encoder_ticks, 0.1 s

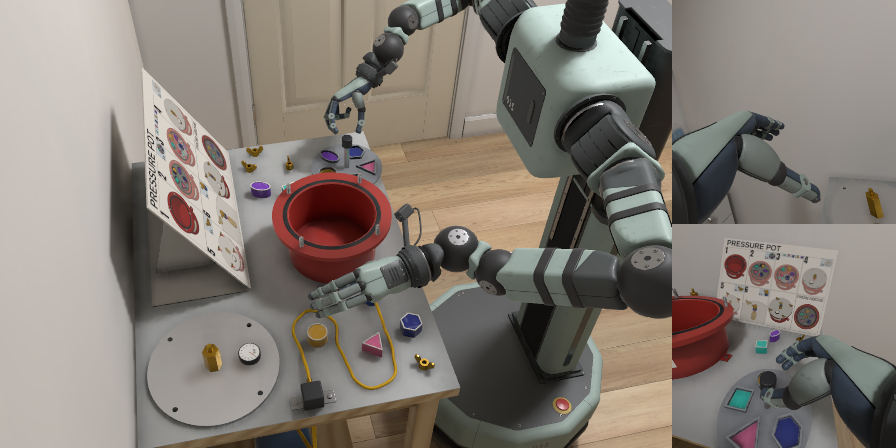R joints 138 111 28 132 33 11 -53, 396 -254 106, 12 66 -74, 99 -17 1, 38, tips 13 14 105, 20 64 106, 5 65 105, -8 34 56. L joints 128 72 25 130 -32 60 -62, 549 311 264, 80 -20 -57, -56 -59 -58, 81, tips 13 10 103, 18 -89 104, 3 -90 105, -11 -90 102. Torso joints 714. Base. Camera 677 952 1101, -14 -67 -73, -98 21 0
3614,3305,2371,3553,2425,2176,1449,38,13,14,105,20,64,106,5,65,105,-8,34,56,3505,2873,2335,3525,1685,2735,1347,81,13,10,103,18,-89,104,3,-90,105,-11,-90,102,714,0,0,2048

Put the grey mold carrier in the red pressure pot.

3649,3284,2269,3542,2358,2202,1423,29,13,19,105,20,59,106,5,60,105,-9,34,56,3504,2873,2334,3525,1683,2735,1347,81,13,10,103,18,-89,104,3,-89,105,-11,-90,102,714,0,0,2048
